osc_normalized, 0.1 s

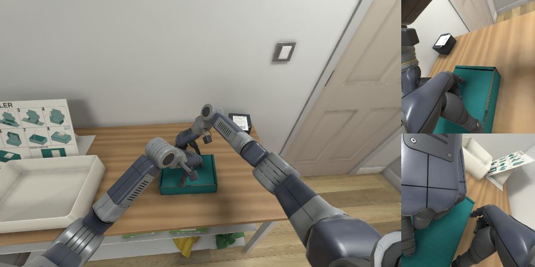R 597 11 66, -3 0 -100, 3 100 0, 72, tips 15 -12 123, 15 106 123, 6 43 74, -10 40 66, -22 40 59. L 474 -11 84, -5 5 -100, -67 74 7, 73, tips 15 12 123, 15 -108 123, 6 -44 74, -10 -40 66, -21 -39 60. Base. Camera 116 -8 654, 72 -7 -69, -10 -99 0

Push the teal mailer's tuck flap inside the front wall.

[0.033, -0.068, 0.104, -0.023, -0.018, 0.014, -0.48, 0.000, 0.000, 0.000, 0.000, 0.000, 0.000, 0.000, 0.000, 0.000, 0.000, 0.000, 0.000, 0.000, 0.000, 0.000, 0.004, 0.003, 0.069, -0.001, 0.000, -0.008, -0.49, 0.001, -0.021, 0.002, -0.002, 0.020, 0.010, 0.000, 0.000, 0.000, 0.000, 0.000, 0.000, 0.000, 0.000, 0.000, 0.000, 0.000, 0.000]
